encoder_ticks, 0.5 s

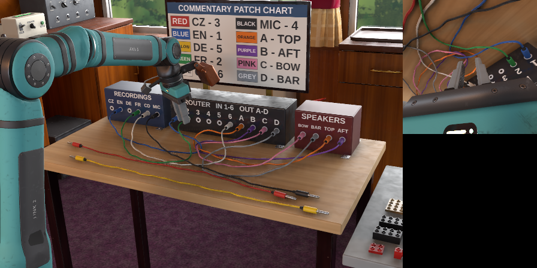R joints -17 5 98 -7 65 34, 727 174 103, 21 -5 -98, 26 97 1, 24. Camera -293 -977 648, 64 68 -36, 71 -70 -5
1858,2107,3167,1968,2792,2436,24

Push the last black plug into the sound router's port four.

1994,2085,3193,1936,2808,2579,24
